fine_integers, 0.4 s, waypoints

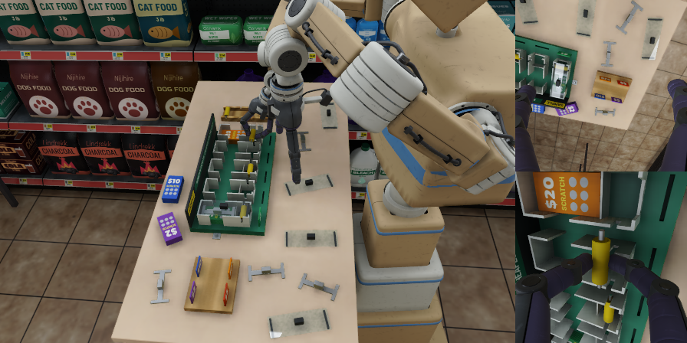R 431 -270 97, 36 -4 -93, -92 12 -36, 11, tips 0 -15 145, 0 13 146. L 342 143 411, 0 0 -100, -18 98 0, 126, tips 0 75 146, 0 -74 147. Base. Camera 375 806 1051, 3 -69 -72, -100 1 -6
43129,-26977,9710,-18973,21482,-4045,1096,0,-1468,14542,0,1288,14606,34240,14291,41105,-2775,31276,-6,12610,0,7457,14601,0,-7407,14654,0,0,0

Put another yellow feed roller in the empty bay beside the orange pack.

43065,-24071,8044,-18940,21370,-4136,0,0,-2,13926,0,-1007,13505,34256,14346,41108,-2774,31274,-27,12610,0,7458,14601,0,-7408,14654,10,0,1
